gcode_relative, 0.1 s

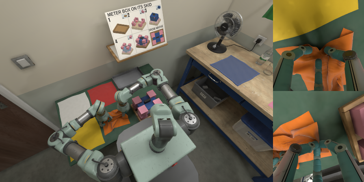R 409 -2 45, 0 0 -100, -86 -50 -1, 0, tips 0 -7 145, 8 4 145, -7 0 144. L 431 158 16, 0 -1 -100, 98 17 0, 32, tips 0 24 147, 21 -13 147, -20 -11 147. Base. Camera -52 143 993, 51 -29 -81, -49 -87 0

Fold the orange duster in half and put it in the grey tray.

T1 G91 G1 X0.0 Y0.0 Z0.0 A0.0 B0.0 C0.0 S25.3
T2 G91 G1 X0.2 Y0.6 Z0.1 A0.0 B0.0 C0.2 S22.8
T2 M100 (thumb) 0.0 -1.5 0.1
T2 M100 (index) -1.3 1.1 0.3
T2 M100 (middle) 1.9 1.0 0.1
